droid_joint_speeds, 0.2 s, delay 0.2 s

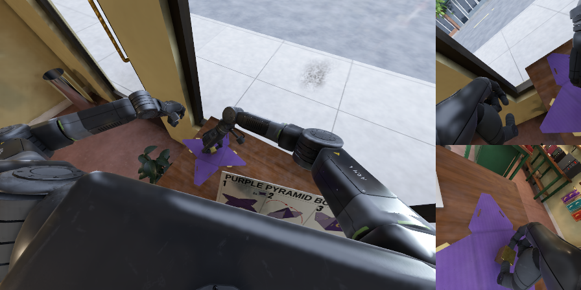R joints 61 -1 -93 58 104 -62 -81, 361 125 17, 0 0 -100, -64 77 0, 14, tips 18 26 107, 18 64 108, 7 46 62, -10 43 56, -22 42 51. L joints 27 68 -47 117 42 -53 40, 419 301 119, 0 0 -100, -98 19 0, 8, tips 17 -30 106, 18 -63 108, 6 -44 74, -10 -40 66, -22 -39 60. Torso joints 390. Base. Head 15 61. Camera 55 19 664, 46 12 -88, 25 -97 0

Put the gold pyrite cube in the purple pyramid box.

[0.11, 0.09, 0.04, 0.24, -0.02, -0.05, 0.18, 0.82, 0.000, -0.010, 0.000, -0.001, 0.008, 0.000, 0.000, 0.000, 0.000, 0.000, 0.000, 0.000, 0.000, 0.000, 0.000, 0.00, 0.00, 0.00, 0.00, 0.00, 0.00, 0.00, 0.91, 0.000, 0.000, 0.000, 0.000, 0.000, 0.000, 0.000, 0.000, 0.000, 0.000, 0.000, 0.000, 0.000, 0.000, 0.000, 0.000, 0.000, 0.000, 0.00, 0.00, 0.00]
